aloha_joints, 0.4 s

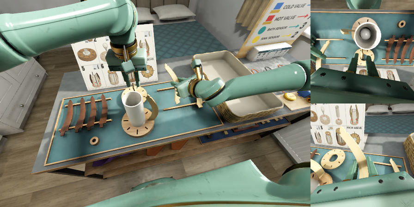R joints 97 60 -117 132 20 -64 104, 522 -199 140, 83 23 -51, 33 -94 10, 26. L joints 105 11 -88 89 132 -113 -77, 478 -8 217, 0 -1 -100, 22 98 -1, 24. Torso joints 280. Base. Camera 161 -17 524, 56 -13 -82, -23 -97 0
[1.835, 0.188, -1.536, 1.559, 2.305, -1.968, -1.342, 0.21, 1.695, 1.051, -2.037, 2.302, 0.349, -1.117, 1.822, 0.23, 0.280, 0.000, 0.000, 0.000]

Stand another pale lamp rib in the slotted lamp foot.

[1.766, 0.116, -1.298, 1.432, 2.209, -2.066, -1.946, 0.24, 1.445, 1.010, -2.035, 2.255, -0.494, -1.214, 2.116, 0.14, 0.278, 0.000, 0.000, 0.000]
